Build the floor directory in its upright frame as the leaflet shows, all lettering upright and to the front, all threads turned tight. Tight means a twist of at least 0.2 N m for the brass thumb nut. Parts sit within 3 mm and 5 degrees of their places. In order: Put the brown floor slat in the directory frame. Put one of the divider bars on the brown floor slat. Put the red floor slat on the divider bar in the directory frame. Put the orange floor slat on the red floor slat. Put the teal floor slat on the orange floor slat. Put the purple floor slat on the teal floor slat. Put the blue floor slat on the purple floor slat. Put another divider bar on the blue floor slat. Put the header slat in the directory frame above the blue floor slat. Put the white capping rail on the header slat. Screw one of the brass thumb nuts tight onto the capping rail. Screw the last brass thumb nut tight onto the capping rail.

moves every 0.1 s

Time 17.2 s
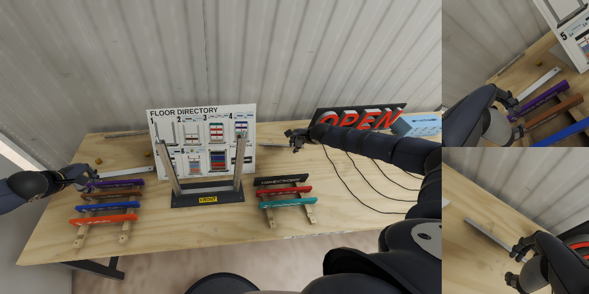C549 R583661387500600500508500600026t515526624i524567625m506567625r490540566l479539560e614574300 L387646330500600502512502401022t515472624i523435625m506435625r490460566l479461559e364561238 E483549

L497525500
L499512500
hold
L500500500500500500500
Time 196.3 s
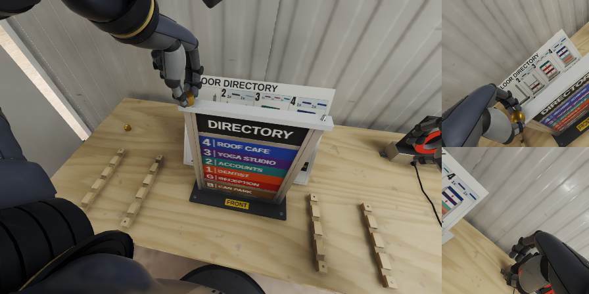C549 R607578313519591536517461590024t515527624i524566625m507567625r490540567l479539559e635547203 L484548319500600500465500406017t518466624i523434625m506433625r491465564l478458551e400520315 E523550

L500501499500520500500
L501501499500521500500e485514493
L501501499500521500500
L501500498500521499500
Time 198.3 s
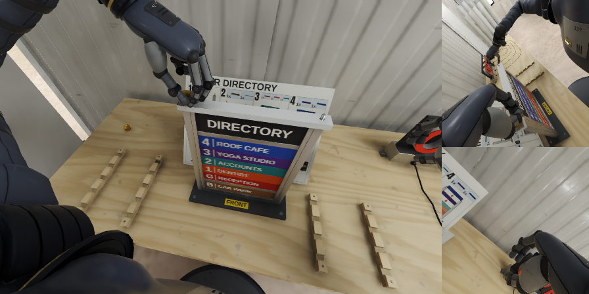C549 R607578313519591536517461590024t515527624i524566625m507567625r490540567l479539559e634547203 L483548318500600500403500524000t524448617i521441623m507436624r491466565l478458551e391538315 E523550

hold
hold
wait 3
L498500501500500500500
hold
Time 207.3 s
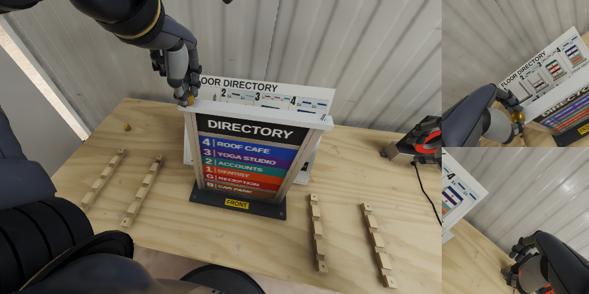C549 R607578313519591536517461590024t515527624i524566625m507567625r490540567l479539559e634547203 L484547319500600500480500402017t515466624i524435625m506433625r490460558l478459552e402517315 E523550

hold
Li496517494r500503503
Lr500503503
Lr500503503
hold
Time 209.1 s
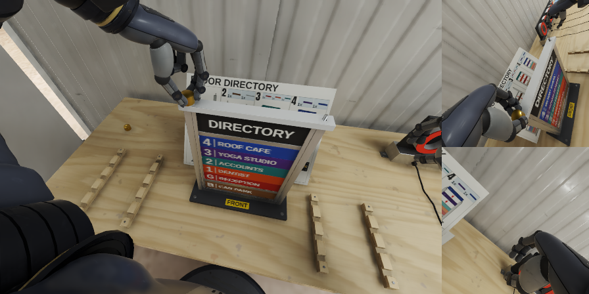C549 R607578313519591536517461591024t515527624i524566625m507567625r490540567l479539559e635547203 L483548319499600501420500440012t526462623i524434626m504436624r491467565l478459551e391531311 E523550

L502500496499522499500t491473487
L501500495500522499500m502512495e495507496
L501499495500522499500e496505497
L501499495499522500500
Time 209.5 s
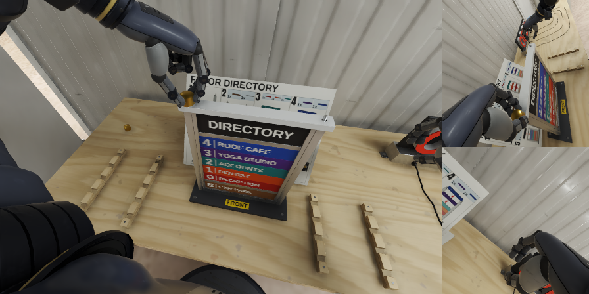C550 R607578313519591536517461591024t515527624i524566625m507567625r490540567l479539559e635547203 L483548319500600501406500466012t527462623i524433626m503436624r491466565l478459551e389535310 E523550

L501499494499522500500
L501499493499522500500
L501499493499522500500
L500499492499523500500
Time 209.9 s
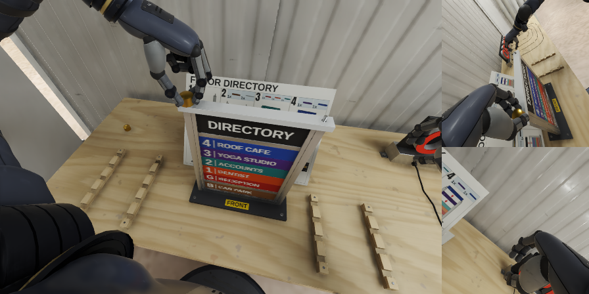C550 R607578313519591536517461591024t515527624i524566625m507567625r490540567l479539559e635547202 L483548319500600501401500490009t531460622i524433626m503438623r491466565l478459551e389537311 E523550

L500499491499523500500
L500499491499523500500
L499499491499521500500
L498498490499515500500
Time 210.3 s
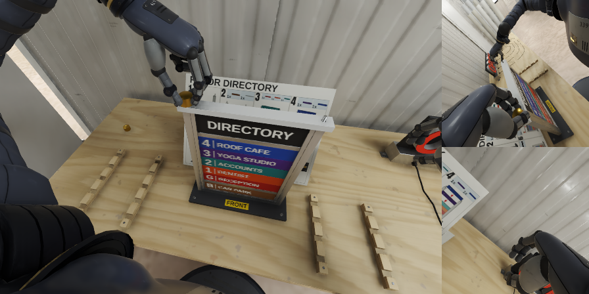C550 R607578313519591536517461591024t515527624i524566625m507567625r490540567l479539559e634547202 L483548320501600501402501521004t535456620i523432626m504442623r491466565l478459551e391538313 E523550

L498498489
L498498489
hold
Lt489483492i499516495m501504497
Lt495495498i500505499m501501499
Lt500501500i500499500m500499500
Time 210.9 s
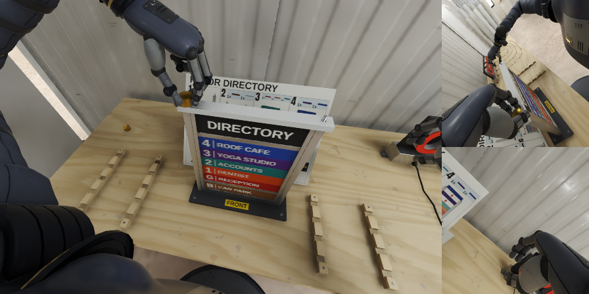C550 R607578313519591536517461591024t515527624i524566625m507567625r490540567l479539559e634547202 L483548320501600501403501523005t535456620i523431626m503442622r491466565l478459551e391538313 E523550

Lt500503500i500498500m500498500
Lt499504501i500498500m500496501
Lt499505501i500497500m500495501
Lt491516503i500494499m502487501r500498500l500501503
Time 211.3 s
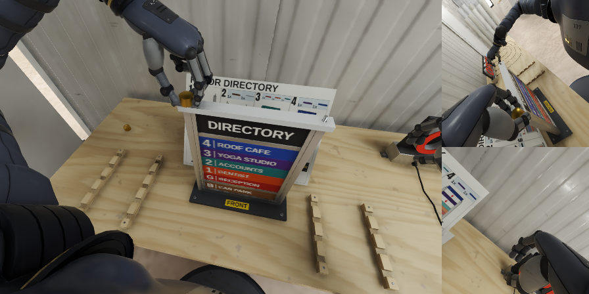C550 R607578313519591536517461591024t515527624i524566625m507567625r490540567l479539559e635547202 L482548320501600501403501523013t534461621i523426626m502439623r491466565l478459551e392538314 E523550

Lt487517504i501494499m503483502r500497499
Lt486514503i501498500m506481503r500496498l501501506
Lt490507501i501503500m505492501r500497499
Lt493503500i500505500m502503501
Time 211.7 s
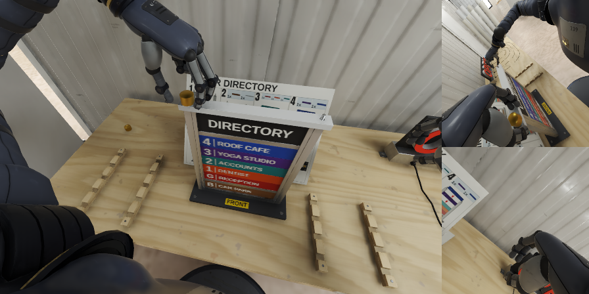C549 R607578313519591536517461590024t515527624i524566625m507567625r490540567l479539559e634547204 L482548318501600501403500525040t518477624i524425626m508421625r491462564l479461557e392538315 E523550

Li500504500m499506500l500500502
Lr499499501
Lt499501500m499502500
Lm500501500l500500501
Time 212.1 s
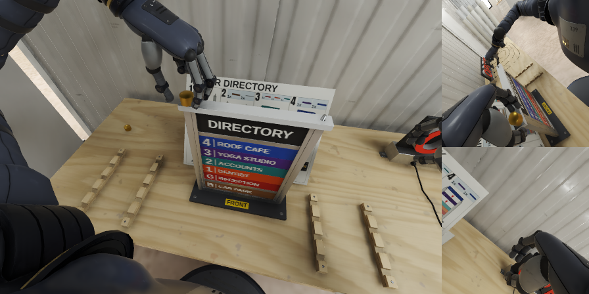C549 R607578313519591536517461590024t515527624i524566625m507567625r490540567l479539559e634547204 L482548318501600500403500525036t516478624i524428626m506427625r490461565l479461559e392538315 E523550

L500499500r500499501
L500492501e502494500
L498484501r500499501e503491500
L492482503501498500500
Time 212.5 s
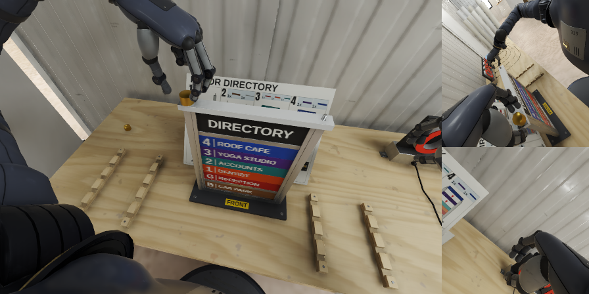C549 R607578313519591536517461590024t515527624i524566625m507567625r490540567l479539559e634547203 L482543319501600500403500525036t515479624i524428626m506427625r490460566l479461560e392536315 E523550

L484485506501496500500
L471487512505493498500
L460489517509490497500
L456492518511488497500
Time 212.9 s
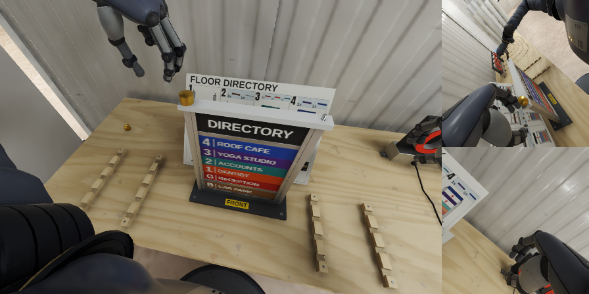C549 R607578313519591536517461590024t515527624i524566625m507567625r490540567l479539559e634547203 L469538325503599509401502513036t515479624i524428626m506427625r490460566l479461560e386538309 E523550

L458495518513488498500
L461499518513487499500
L462503519513486500500
L463510520511485500500
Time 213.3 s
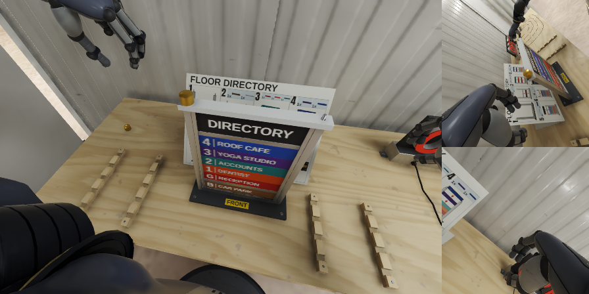C549 R607578313519591536517461590024t515527624i524566625m507567625r490540567l479539559e634547203 L452538334501596528400503494036t515479624i524428626m506427625r490460566l479461560e377545297 E523550

L464516521510484499500
L466524522507483499500
L470530523504482498500
L474534523502482497500e491518469
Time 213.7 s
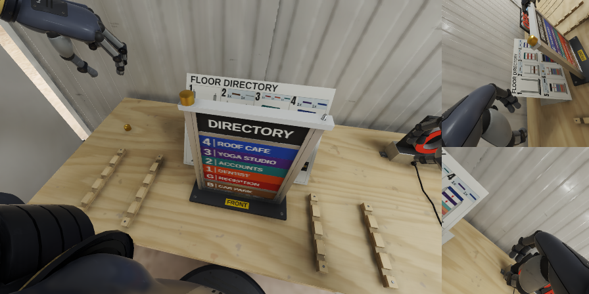C549 R607578313519591536517461590024t515527624i524566625m507567625r490540567l479539559e635547203 L438549344496593536405507469036t515479624i524428626m506427625r490460566l479461560e371554283 E523550

L477536523502482496500e492518470
L480536523503482495500e494514471
L481537523503482495500e495510472
L481536524503482495500e497508478
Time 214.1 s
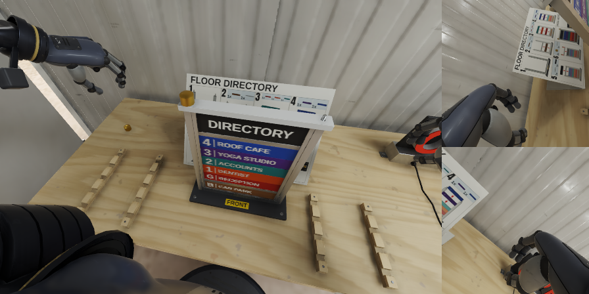C549 R607578313519591536517461590024t515527624i524566625m507567625r490540567l479539559e635547203 L429565354492593537417515446036t515479624i524428626m506427625r490460566l479461560e368560271 E523550

L481536525503482495500
L481535526504482495500
L480535527504482495500
L479535528502483494500
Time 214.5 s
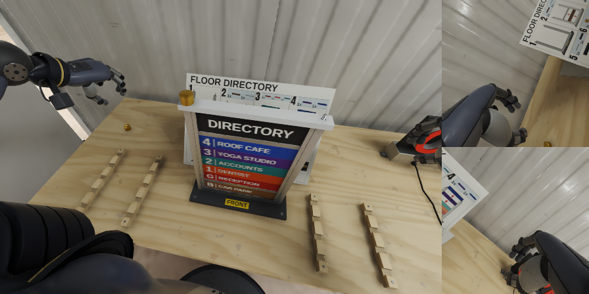C549 R607578313519591536517461590024t515527624i524566625m507567625r490540567l479539559e634547203 L420580365489592539436523427036t515479624i524428626m506427625r490460566l479461560e367561265 E523550

L479534529499483493500e501498507
L480532529495484493500e502498516
L481530528491486493500
L482529526488487493500
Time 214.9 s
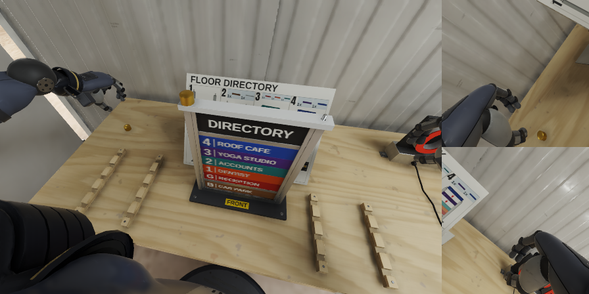C549 R607578313519591536517461590024t515527624i524566625m507567625r490540567l479539559e635547203 L412593376492596527456521413036t515479624i524428626m506427625r490460566l479461560e368559270 E523550

L484528524487488493500
L484529523487489494500
L484532523487489495500
L485537521489489496500
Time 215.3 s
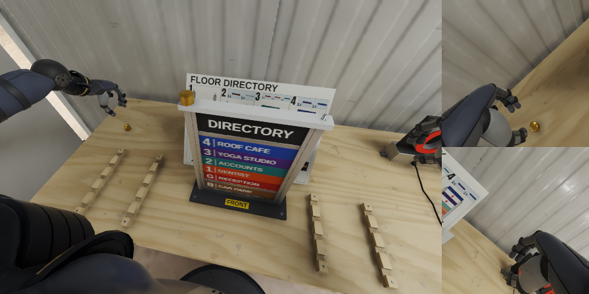C549 R607578313519591536517461590024t515527624i524566625m507567625r490540567l479539559e635547203 L405607385498600507472506404036t515479624i524428626m506427625r490460566l479461560e371555283 E523550

L488539517491490497500
L492533510495494498500
L497524504499497499500
L500512500
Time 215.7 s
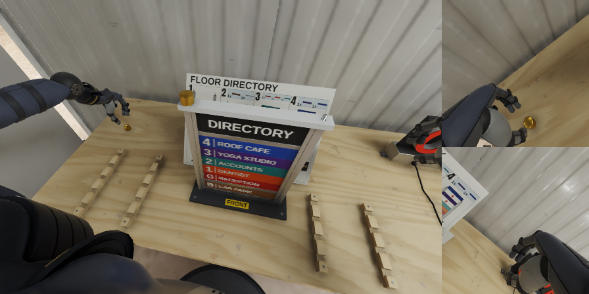C549 R607578313519591536517461590024t515527624i524566625m507567625r490540567l479539559e635547203 L403620389500600500480500402036t515479624i524428626m506427625r490460566l479461560e374554291 E523550

L500503500
hold
L500500500
L500501500
L500509500
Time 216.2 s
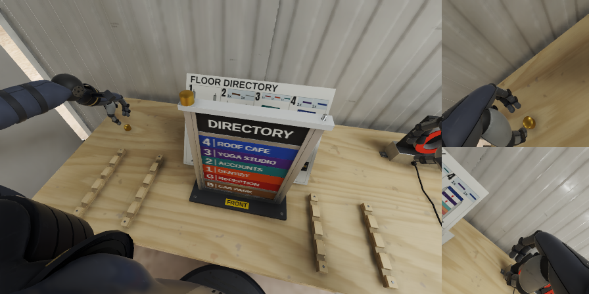C549 R607578313519591536517461590024t515527624i524566625m507567625r490540567l479539559e634547203 L403620389500600501480501402036t515479624i524428626m506427625r490460566l479461560e374554291 E523550

L500517500
L500522500
L500521500
L500517500
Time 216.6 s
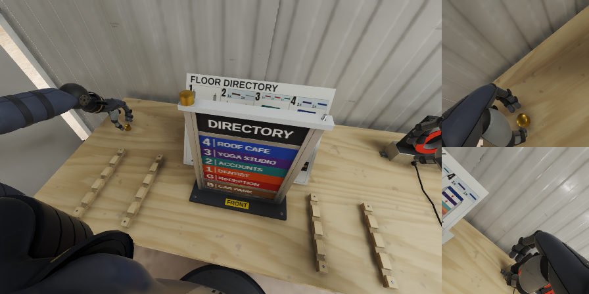C549 R607578313519591536517461590024t515527624i524566625m507567625r490540567l479539559e635547203 L403628389500600500480500402036t515479624i524428626m506427625r490460566l479461560e375554293 E523550

L500511500
L500506500
hold
hold
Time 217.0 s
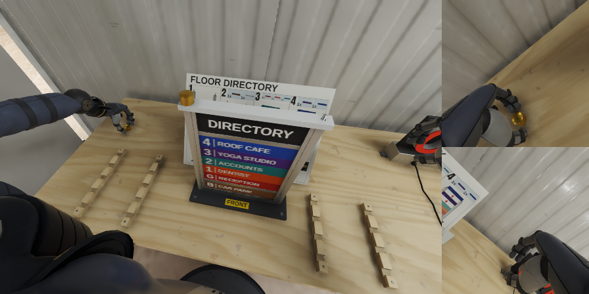C549 R607578313519591536517461590024t515527624i524566625m507567625r490540567l479539559e635547203 L402632389500600501480501402036t515479624i524428626m506427625r490460566l479461560e375554294 E523550

hold
Lt500496500i500506500m500505500
hold
Lt500496500i500506500m500505500
Lt500497500i500506500m500505500
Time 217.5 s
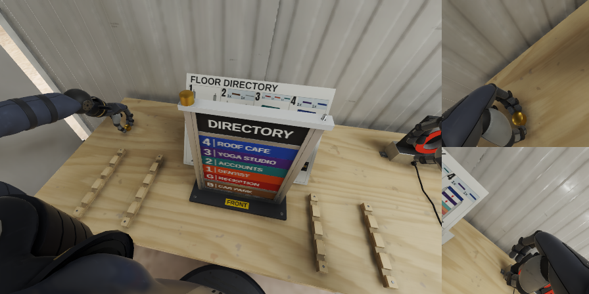C549 R607578313519591536517461590024t515527624i524566625m507567625r490540567l479539559e635547203 L402632389500600501480501402026t516475624i524434626m506433625r490460566l479461560e375554294 E523550

Lt499497500i500506500m500505500
Lt499497500i500507499m500505500
Lt500501500i500502499m500505500
Lt500499500i499502500m500501500
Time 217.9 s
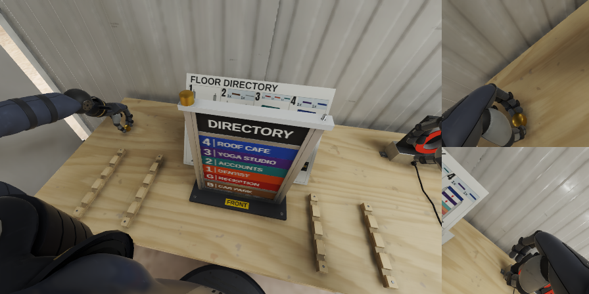C549 R607578313519591536517461590024t515527624i524566625m507567625r490540567l479539559e634547203 L402631389500600501480501402022t515475624i524439625m506438626r490460566l479461560e375554294 E523550

Lt501491498i499504499m500502498r500500499l500500499
Lt501485496i499507498m500504497r500500497l500500497
Lt501486497l501500497
Li499507498m500506498r500500497
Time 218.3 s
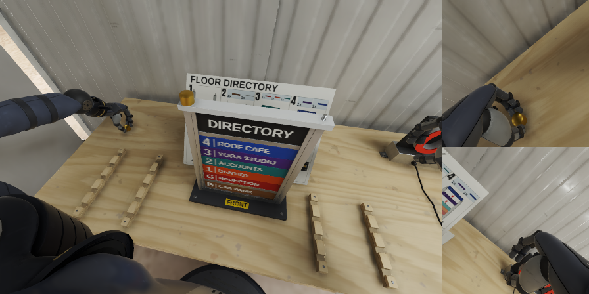C549 R607578313519591536517461590024t515527624i524566625m507567625r490540567l479539559e635547203 L402632389500600501480501402019t515472624i524439626m507438625r490460563l479461557e375554294 E523550

Lr500500497l501499498
Lt502487497i498508498m499506498l501500498
Lr500500497l500500498
L500495500t502486496l500500498
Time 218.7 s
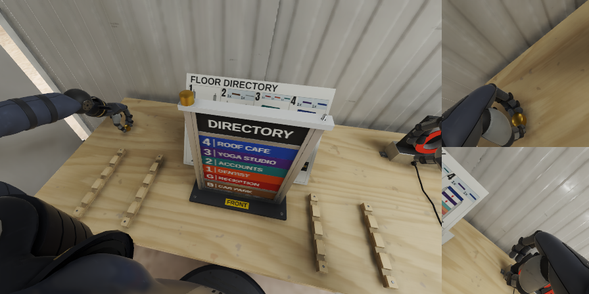C549 R607578313519591536517461590024t515527624i524566625m507567625r490540567l479539559e634547203 L402631389500600500480500402019t515472624i524439626m506438625r490460560l479460554e375554294 E523550

L500486500m500506498r500499497l500500498
L504477498l500499498
L510471495501500501500t502486496i499509497r500499498l500499498
L518466490505501502500t502484496m500508497
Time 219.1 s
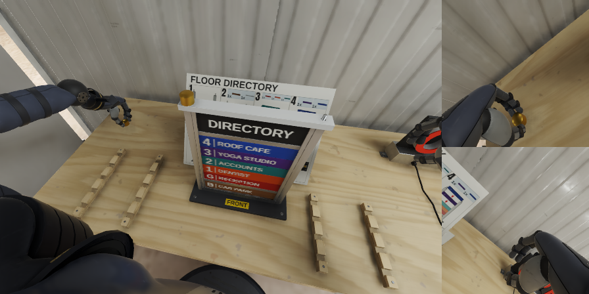C549 R607578313519591536517461590024t515527624i524566625m507567625r490540567l479539559e635547203 L404623388499600501480501402019t515472624i524439626m506438625r490459558l479459552e374554291 E523550

L526461485511501503500t502483495i498510496r500499499l500499499e491504475
L529460481516500504500e491506472
L530461481518500504500r499499499e492508474
L531462482518500503500
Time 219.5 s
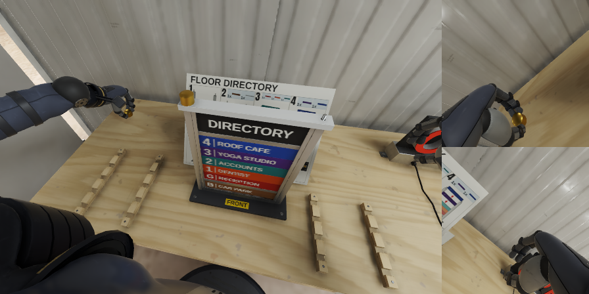C549 R607578313519591536517461590024t515527624i524566625m507567625r490540567l479539559e635547203 L416607382494597522479521404018t515472624i524440625m506438625r490458557l478458551e370556280 E523550

L532462481517500502500
L533460481513500501500
L534459482508501499500
L534459483503501498500
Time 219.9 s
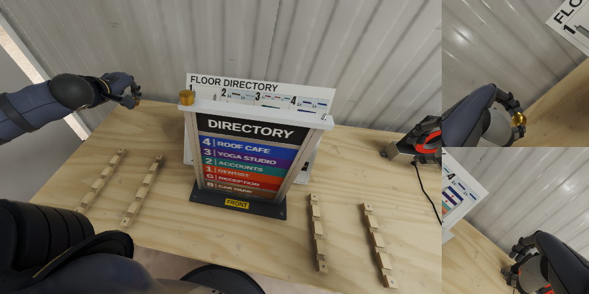C549 R607578313519591536517461590024t515527624i524566625m507567625r490540567l479539559e635547203 L431587374494591541479539411018t515472624i524440625m506438625r490458556l478458551e369557277 E523550

L534460483500501497500
L535460482499501496500
L535460482498501496500
L536460482498501496500
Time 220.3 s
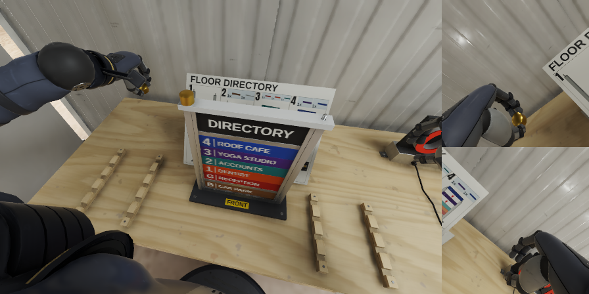C549 R607578313519591536517461590024t515527624i524566625m507567625r490540567l479539559e635547203 L444572367498591541480539410018t515472624i524440625m506438625r490458556l478458551e371555285 E523550

L537461482499501496500
L538463482499501496500
L539464481498501496500e519475534
L541467480498501496500
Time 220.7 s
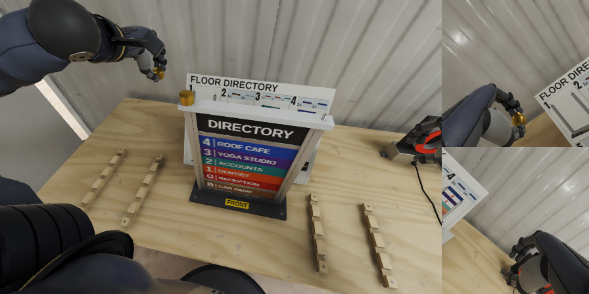C549 R607578313519591536517461590024t515527624i524566625m507567625r490540567l479539559e635547203 L462555358505592539481539410018t515472624i524440625m506438625r490458556l478458551e378547299 E523550

L542469479498501496500
L544475478498501495500
L546480476498501494500
L547485474497502494500e536467525
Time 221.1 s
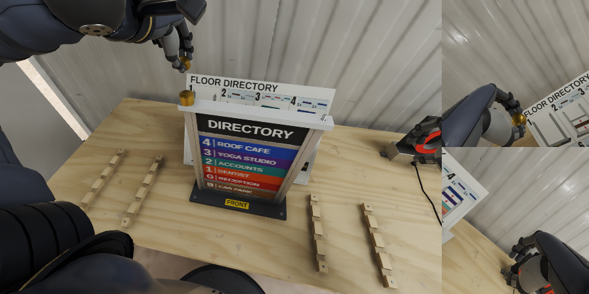C549 R607578313519591536517461590024t515527624i524566625m507567625r490540567l479539559e635547203 L479546349512592536483538409018t515472624i524440625m506438625r490458556l478458551e391533313 E523550

L547489473497502495500e539466522
L547491472497501495500e542467520
L547492471497501494500
L547493471495501496500
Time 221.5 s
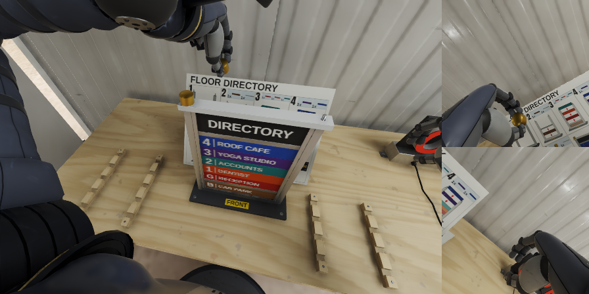C549 R607578313519591536517461590024t515527624i524566625m507567625r490540567l479539559e634547203 L502541335520593531484535408018t515472624i524440625m506438625r490458556l478458551e409519321 E523550

L546493470492501499500
L547493470488501502500e556471506
L548493470486501506500e559472501
L548494470486501510500e561470493
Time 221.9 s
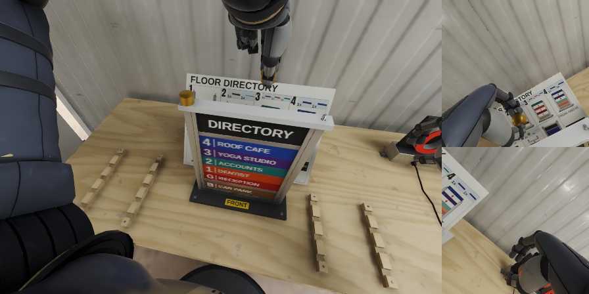C549 R607578313519591536517461590024t515527624i524566625m507567625r490540567l479539559e635547203 L519539324517597517482520404018t515472624i524440625m506438625r490458556l478458551e433507324 E523550

L548494470487501512500e560469485
L545495472489501511500e554472479
L539497474493500508500e546476476
L528501480496500504500e533485482
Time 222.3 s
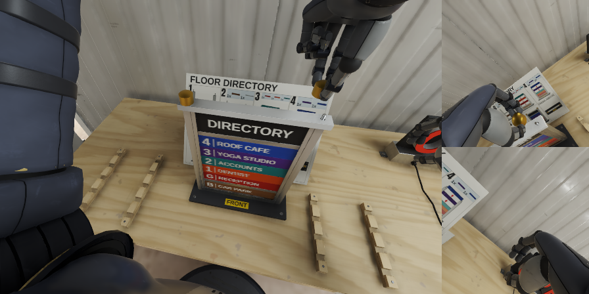C549 R607578313519591536517461590024t515527624i524566625m507567625r490540567l479539559e634547203 L539537310500600501480501402018t515472624i524440625m506438625r490458556l478458551e457495316 E523550

L516506489
L506508496
hold
hold
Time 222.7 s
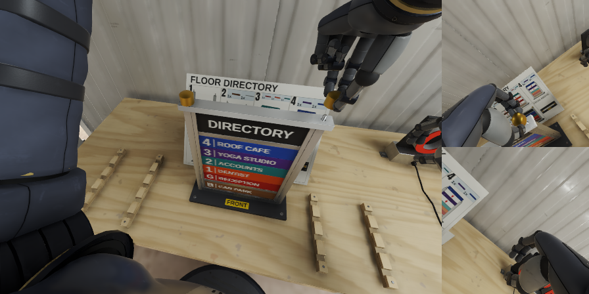C549 R607578313519591536517461590024t515527624i524566625m507567625r490540567l479539559e635547203 L542540308500600500480500402018t515472624i524440625m506438625r490458556l478458551e462494314 E523550

hold
hold
L499505500
L499510501
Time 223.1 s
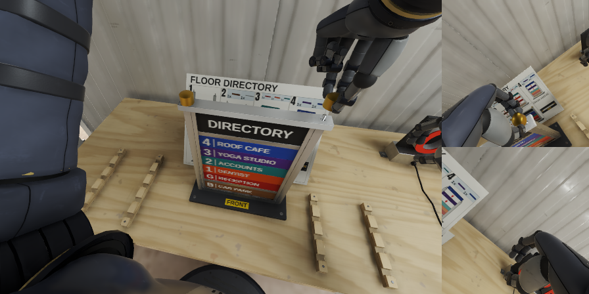C549 R607578313519591536517461590024t515527624i524566625m507567625r490540567l479539559e634547203 L542541308500600500480500402018t515472624i524440625m506438625r490458556l478458551e462495315 E523550

L499510501
L500508500
L500507500
L500506500
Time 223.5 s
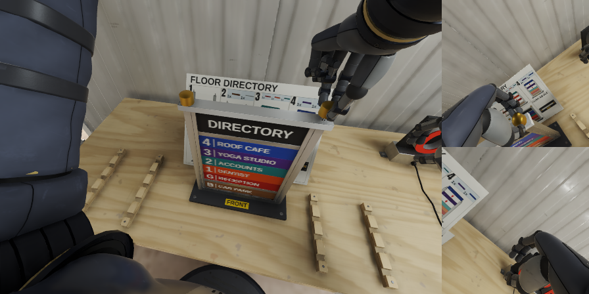C549 R607578313519591536517461590024t515527624i524566625m507567625r490540567l479539559e634547203 L542544308500600500480500402018t515472624i524440625m506438625r490458556l478458551e462496316 E523550

L500505500i498508498r500499499
L500505500
L500504500
L500501500
hold
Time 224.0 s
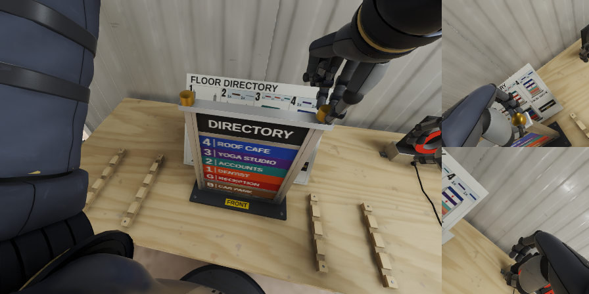C549 R607578313519591536517461590024t515527624i524566625m507567625r490540567l479539559e635547203 L542546308500600500480500402018t515472624i524440626m506438625r490457556l478458551e463497317 E523550

hold
L500501500500508501500
L500501500500516500500
L500501500500520500500
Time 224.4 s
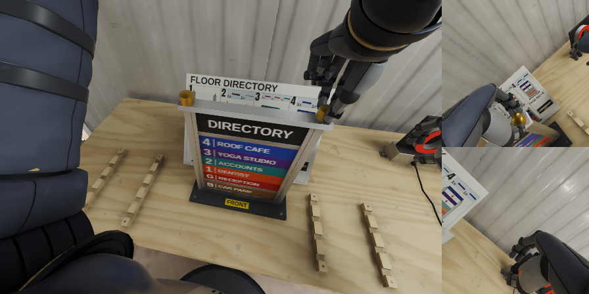C549 R607578313519591536517461590024t515527624i524566625m507567625r490540567l479539559e634547203 L542546308500600500469500405018t515472624i524440626m506438625r490457556l478458551e460498318 E523550

L500501500500521500500
L501501500500521500500
L500501499500520500500e485511510
L500501499500520500500
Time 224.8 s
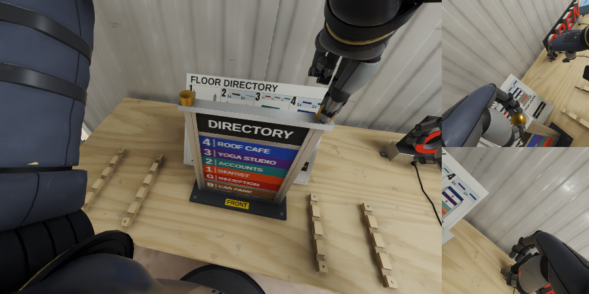C549 R607578313519591536517461590024t515527624i524566625m507567625r490540567l479539559e635547203 L542546308500600501439500421018t515472624i524439626m506438625r490457556l478458551e455503323 E523550

L501501500500520500500
L501501500500520500500
L500501499500520500500
L500501500499521500500
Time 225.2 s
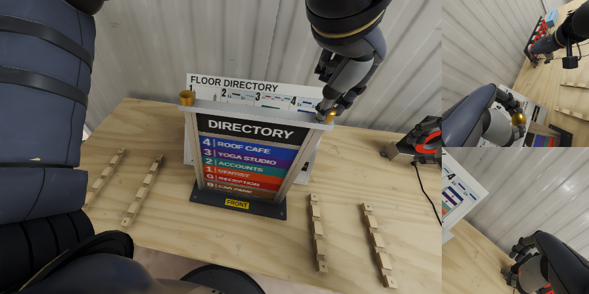C549 R607578313519591536517461590024t515527624i524566625m507567625r490540567l479539559e635547203 L542546308500600501419500442018t515472624i524439626m506438625r490457556l478458551e450509327 E523550

L500501500499521500500
L500501499500520500500e492513507
L500501499500520500500
L500501499499520500500
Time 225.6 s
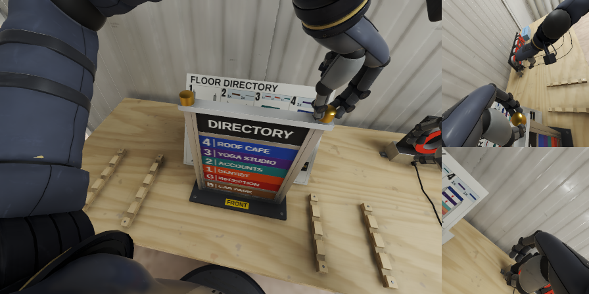C549 R607578313519591536517461590024t515527624i524566625m507567625r490540567l479539559e635547203 L542546308500600501405500468018t515472624i524439626m506438625r490457556l478458551e446515331 E523550

L500501499499519500500
L500501500500512500500
hold
hold
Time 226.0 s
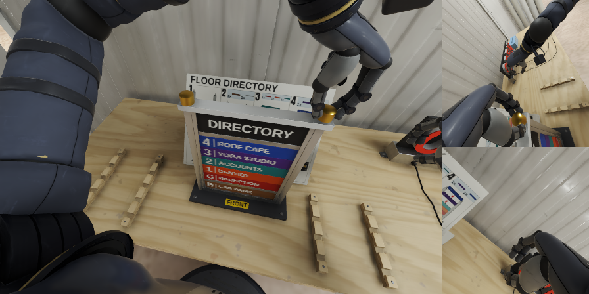C549 R607578313519591536517461590024t515527624i524566625m507567625r490540567l479539559e635547203 L542546308500600501402500482018t515472624i524439626m506438625r490457556l478458551e446519333 E523550

hold
Lt500487497i499507498m500506498
Lt500496499i500502499m500502499
Lt500501500i500499500m500499500
Lt500502500i500498500m500498500
Lt500503500i499497500m500497500
Lt500504500i499496500m500496500
